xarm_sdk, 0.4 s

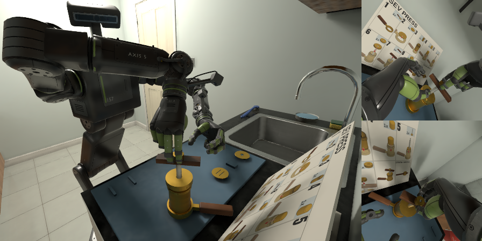R 549 -199 191, 0 1 -100, 35 -94 -1, 18, tips 14 30 124, 24 65 125, 6 61 123, -10 40 59, -21 40 53. L 567 -103 175, -8 -99 -14, -100 8 0, 44, tips 15 -18 125, 24 -76 125, 6 -76 125, -10 -40 66, -21 -39 59. Base. Camera 743 -488 420, -49 79 -37, 85 52 -3
right.set_servo_cartesian([548.5, -199.1, 191.1, -179.5, 0.1, 20.5])
right.set_gripper_position(162)
right.move_thumb(14.4, 29.9, 123.8)
right.move_index(23.7, 64.9, 125.0)
right.move_middle(5.9, 61.5, 123.5)
right.move_ring(-9.8, 40.1, 58.9)
right.move_little(-21.4, 40.1, 53.4)
left.set_servo_cartesian([566.9, -103.3, 174.7, -178.5, -82.0, -96.1])
left.set_gripper_position(387)
left.move_thumb(15.0, -17.5, 124.6)
left.move_index(23.7, -76.2, 125.3)
left.move_middle(5.9, -76.3, 125.0)
left.move_ring(-10.0, -40.2, 65.8)
left.move_little(-21.0, -38.7, 59.3)
base.move(0.0, 0.0, 0.0)

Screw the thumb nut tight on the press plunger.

right.set_servo_cartesian([549.0, -198.8, 200.7, -179.4, 0.0, 20.5])
right.set_gripper_position(34)
right.move_thumb(18.4, 55.9, 113.8)
right.move_index(21.6, 50.3, 120.1)
right.move_middle(5.7, 52.0, 119.8)
right.move_ring(-9.8, 40.9, 56.8)
right.move_little(-21.6, 41.5, 50.6)
left.set_servo_cartesian([567.6, -103.6, 174.3, -178.6, -81.9, -95.9])
left.set_gripper_position(389)
left.move_thumb(15.1, -17.3, 124.8)
left.move_index(23.8, -77.0, 125.1)
left.move_middle(5.9, -76.0, 124.7)
left.move_ring(-10.1, -40.4, 65.3)
left.move_little(-21.0, -39.1, 59.5)
base.move(0.1, -0.1, 0.0)
